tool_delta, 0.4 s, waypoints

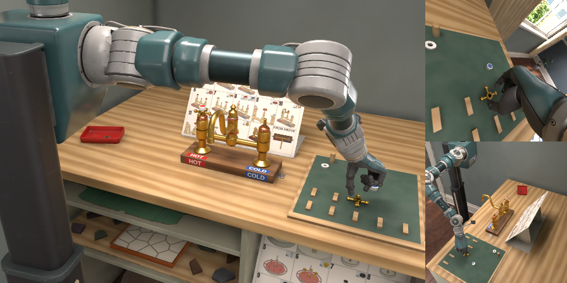R 408 598 923, -1 100 0, 93 1 38, 20, tips 15 22 124, 15 71 125, 6 43 74, -10 40 66, -22 39 60. Base. Camera 1512, 1 45 89, 100 -2 0

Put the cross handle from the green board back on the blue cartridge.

R499501531500500500501t500500500i500500500m500500500r500500499l500500500 B500500500
